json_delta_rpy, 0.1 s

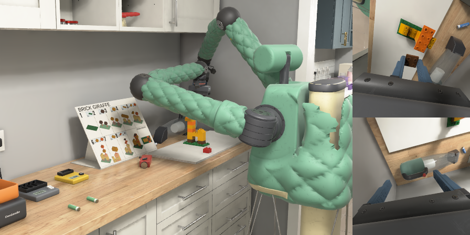R 732 -467 259, 11 14 -98, -1 99 14, 110. L 601 -241 200, 0 0 -100, 99 12 0, 31. Camera -545 1833 576, 52 -84 -18, -85 -53 0

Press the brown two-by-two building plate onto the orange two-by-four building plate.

{"left": {"position": {"x": 3.2, "y": 13.7, "z": -2.2}, "rotation": {"roll": 0.1, "pitch": 0.0, "yaw": -2.3}, "grip": 0.20}}
